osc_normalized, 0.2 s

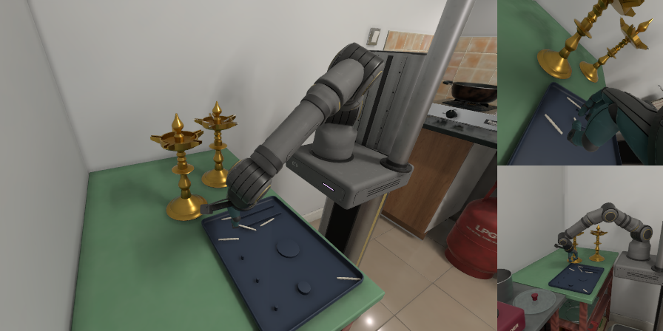R 477 91 68, 1 0 -100, -33 -95 0, 4, tips 15 27 90, 15 51 90, 5 36 62. Base. Camera 664 483 467, -44 -76 -48, -88 48 4

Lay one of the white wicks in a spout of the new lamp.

[-0.002, 0.004, -0.119, 0.003, 0.004, -0.049, 0.85, 0.002, -0.001, 0.008, -0.003, 0.006, 0.007, 0.000, 0.002, 0.006, 0.000, 0.000, 0.000]
